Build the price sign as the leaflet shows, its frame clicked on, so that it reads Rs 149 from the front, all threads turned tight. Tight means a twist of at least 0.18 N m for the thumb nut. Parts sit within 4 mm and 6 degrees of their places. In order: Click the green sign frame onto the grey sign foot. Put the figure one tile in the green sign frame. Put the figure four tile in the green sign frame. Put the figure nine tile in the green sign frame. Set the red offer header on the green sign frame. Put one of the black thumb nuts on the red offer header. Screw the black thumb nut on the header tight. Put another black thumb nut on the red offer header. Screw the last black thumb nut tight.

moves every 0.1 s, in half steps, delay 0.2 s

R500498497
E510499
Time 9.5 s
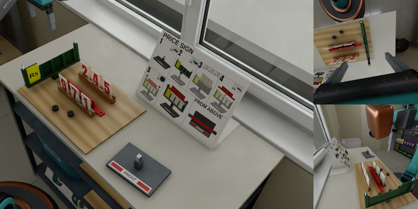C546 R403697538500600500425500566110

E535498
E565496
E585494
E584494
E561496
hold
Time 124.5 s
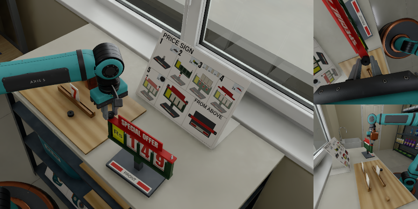C546 R474721444500600500414499448025

R498498500500632498500
R498498498500632498500
R498498499499632498500
R497498499499632498500
R497498500499632498500
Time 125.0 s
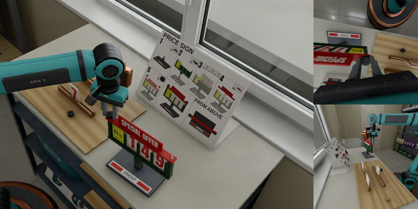C546 R474721444499600500410499544025

R498498499498630499500
R498498499498630499500
R498498499498632499500
R498498500498632500500
R498498498498632500500
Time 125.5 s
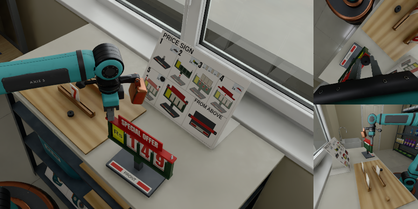C546 R474721444500600500489500599025

R498498499498632501500
R497498499498632501500
R497498500498632501500
R497498500499630502500
R498498499499614502500
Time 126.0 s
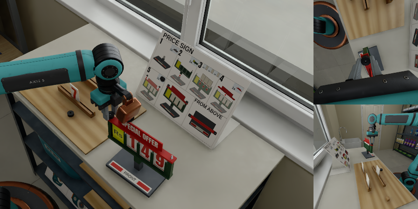C546 R474721444500600500578500563025

R498498499499586502500
R498498500500556502500
R498498500500532502500
R498498500500520502500
R498498500500516502500
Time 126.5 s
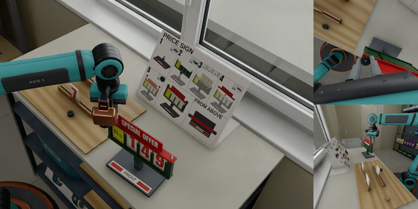C546 R474721444500600500600500491025

R498498500500516502500
R498498498500516502500
R498498498500514500500
R498498499500514500500
R498498499501514502500
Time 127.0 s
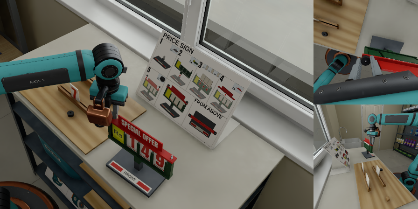C546 R474721444500600500597500476025

R498498499501516502500
R497498499500516500500
R497498499500516500500
R497498499500516500500
R497498499500500500500
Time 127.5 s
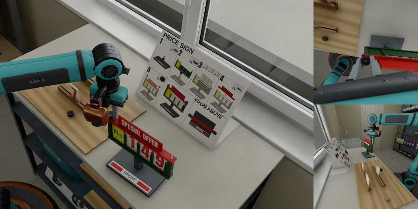C546 R474721444500600500594500466025

hold
hold
hold
hold
R497498499500504500500
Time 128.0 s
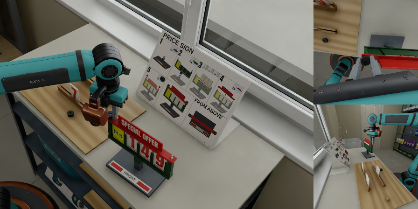C546 R474721444500600500593500463025

R497498499500524500500
R497498499500546500500
R497498499500556500500
R497498499500552500500
R497498499500536500500
hold
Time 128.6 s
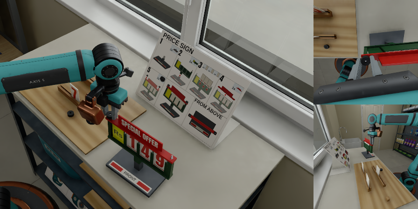C546 R474721444500600500584500445025

hold
hold
hold
R499498499500502500510
hold
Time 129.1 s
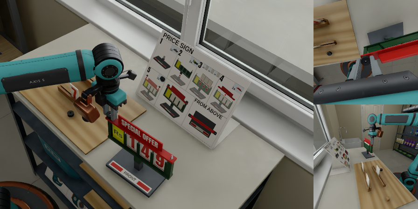C546 R474721444500600500575500433025

hold
hold
R497482500
R496456501
R485440511502490496503
R466442528503478492500
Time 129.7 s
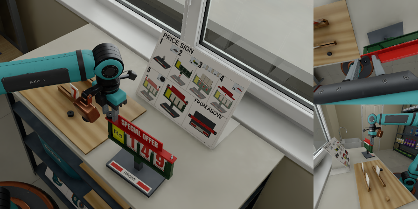C546 R474721444500600500574500433035

R446464548504466486500
R434492562506462482500
R430520566504460482500
R426538566503458486500
R424548568502456492504
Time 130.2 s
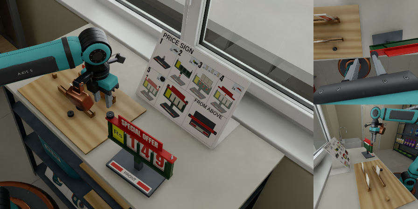C546 R467712451507600502584495446038

R424556568500454496500
R423562566499454498500
R424566564500454500500
R427570561498456500500
R429574559496456503500
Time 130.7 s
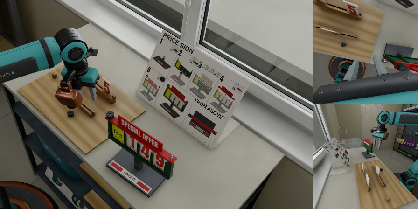C546 R451723466512599506597489476042

R433576553494456505503
R438578549492458510500
R445580540490460514500
R453584534489460515500
R462584524490466511500
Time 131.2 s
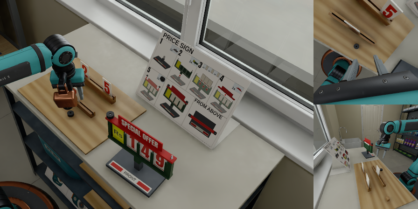C546 R436739479508599506599491509045

R477576513494476507500
R488556505497488503500
hold
hold
hold
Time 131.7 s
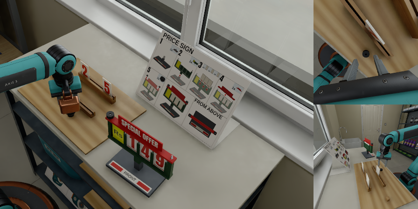C546 R429756484500600500595500531045

hold
R498504499500510500500
R500508500500520500500
R500512500500532500500
R500514500500540500497
R500516502500538500500
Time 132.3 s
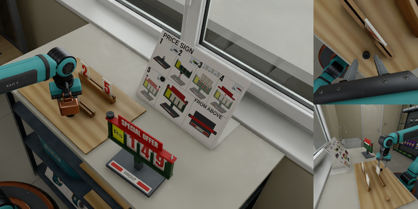C546 R429758484500600500596500527045

R500522502500532500493
R500534500
R498542498
R498534498502502500500
hold
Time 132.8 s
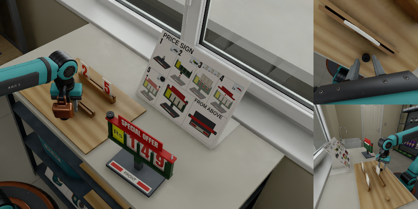C546 R430763484500600500600500502035

hold
R498498500500500498464
hold
hold
R500498498
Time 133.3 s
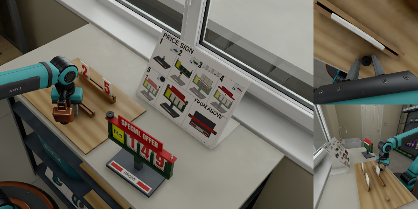C546 R429767484500600501600500501026

hold
hold
hold
R498472498
R498446498
R502418498502492498500
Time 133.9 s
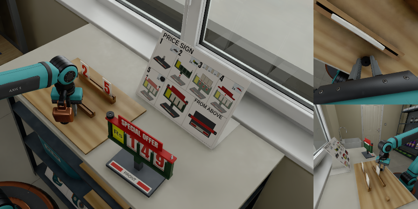C546 R430767484500600500600500501025

R506406494504482496500
R518402488508472490500
R529402480511466483500
R541406472512464477500
R548412467512464474500
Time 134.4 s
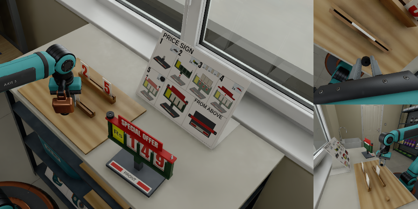C546 R431752484503600503599497510025

R553420462512466472500
R557424459510468470500
R561430455506468468500
R564430450501468468500
R572434442495466472500
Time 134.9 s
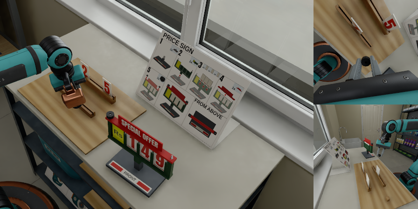C546 R441733477518597515591478535025

R576434436488464476500
R580438431482464480500
R583440429478464482500
R586444425477464487500
R588448423477464487500
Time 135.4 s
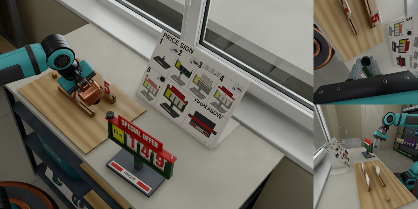C546 R457719465532593518573464558025

R589454422476462489500
R589456420476462489500
R590458420476462490500
R592462419475464489500
R593466419473464491500
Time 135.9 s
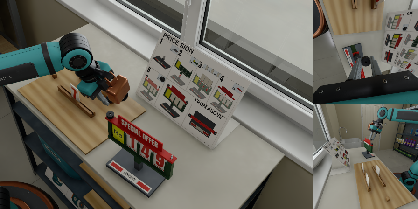C546 R476708449536592512549470582025

R593472418473462494500
R588476419475462501500
R583482421478464509500
R576486427479468517500
R570492433482468523500
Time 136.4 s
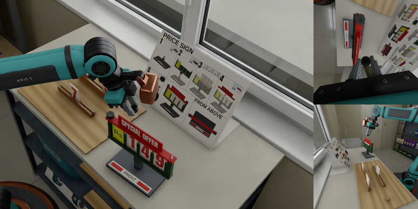C546 R496701431538592506522485596025

R565498436485468528500
R561502437488468531500
R560510436491468530500
R561520439491468530500
R554540444494466528500
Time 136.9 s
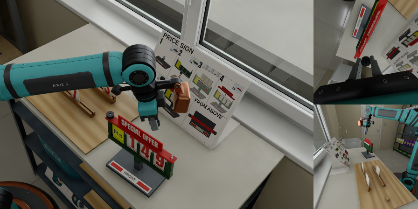C546 R512699416520598501498499600025

R548558453497466524500
R530566469499472516500
R514562483500482508500
R502540494
hold
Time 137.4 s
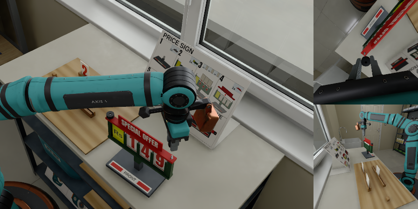C546 R524709405501600500473500596025

R496504499
hold
hold
hold
R497502501
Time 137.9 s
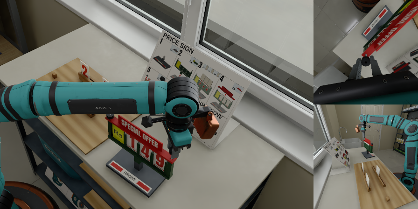C546 R524715404500600500470500595025

R496506501
R496510501
R496510499
R496512499
R496512499
R496512501
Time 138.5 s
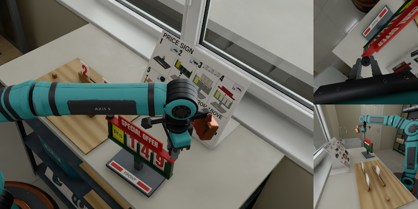C546 R524716404500600500470500595025

R496510501
R497510501
R498510499
R498512499
R496512499
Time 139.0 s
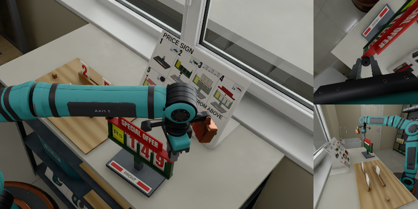C546 R524719404500600500470500595025

R498496499
hold
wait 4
R498498499498544499500
R497498501498588499500
R498498500498622500500
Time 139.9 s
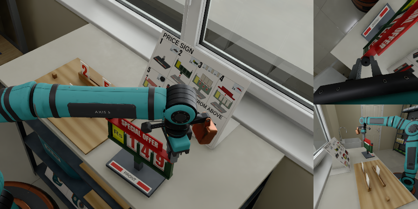C546 R524721404499600500470499595025

R498498500498628500500
R498498498498630500500
R497498499498632501500
R496498497498632501500
R496498498498632501500
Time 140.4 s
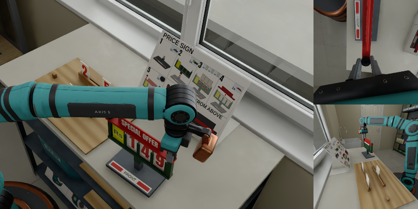C546 R524721405500600501548500588025

R497498498499632502500
R496498498499632502500
R495498496499632502500
R494498498500630502500
R494498497500630502500
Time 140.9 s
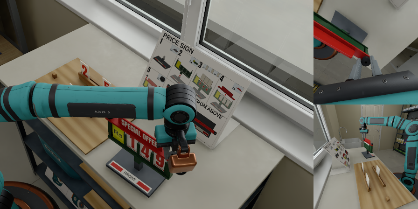C546 R524721405501600501600499506025

R495498498499632503500
R494498497499632503500
R493498498500624503500
R492498497500588503500
R492498498
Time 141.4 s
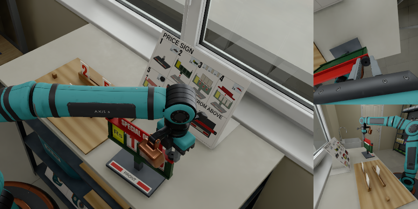C546 R525721405501600500559499420025

hold
hold
hold
R494496499501484502510
R494496499500464502509
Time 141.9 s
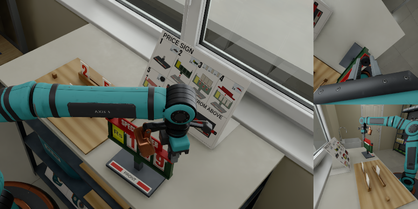C546 R525721404501600500525500403025

R494496498499428502500
R497498501499396502500
R497498501500376500500
R497498500500368500500
R497498500500368500500
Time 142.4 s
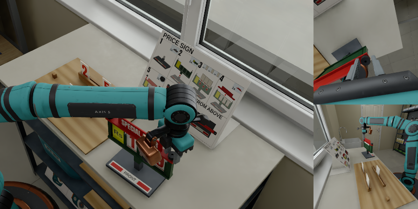C546 R524721404500600500565500424034

R497498499500366500500
R498498501500366500500
R496496501502366500500
R496496500502368498500
R496496499500368498500
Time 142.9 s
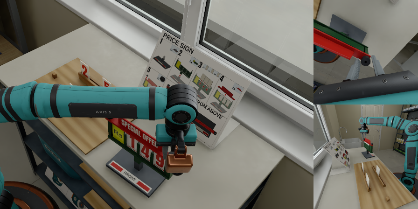C546 R524721404499600500599501515034

R496498498501368498500
R497498500500368500500
R497498500500368500500
R497496499500366500500
R497496499502366499500
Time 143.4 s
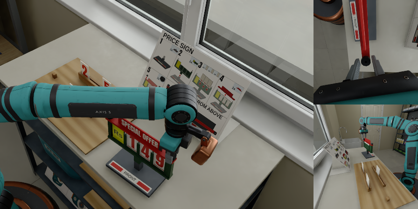C546 R524721404499600500541500591034

R498496500502368500500
R498498500502368498500
R496498501501368498500
R496496500501366498500
R497496500500366500500
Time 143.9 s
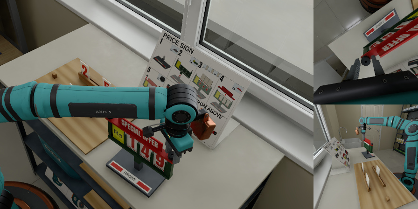C546 R524721404500600500444500583034

R497496500500368500500
R497498499500368500500
R496496499500368500500
R498496500500366500500
R498496500500368500500
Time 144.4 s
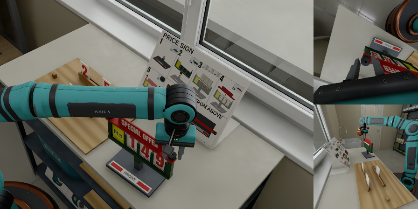C546 R524721404500600500400500497034

R498498499500368500500
R496498500500368500500
R497498500500398500500
R497496500500442500500
hold
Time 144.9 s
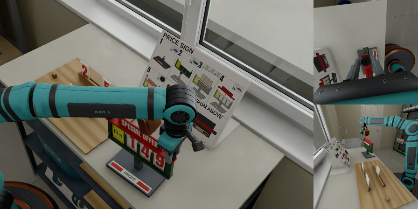C546 R524721404500600500449501414034

hold
hold
R496498501500502500466
hold
hold
R496498500500500500500
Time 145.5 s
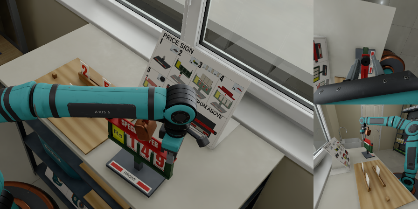C546 R524721404500600500463500407026

hold
R496498500500532500500
R496498500500578500500
R496498500500616500500
R497498499500632500500
R497498500500636500500
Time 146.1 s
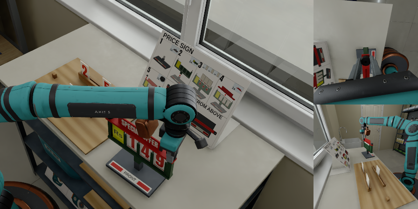C546 R524721404500600500447500415026

R497498500500638500500
R496498500500638500500
R496498499500636500500
R496498500500636500500
R496498501500636500500
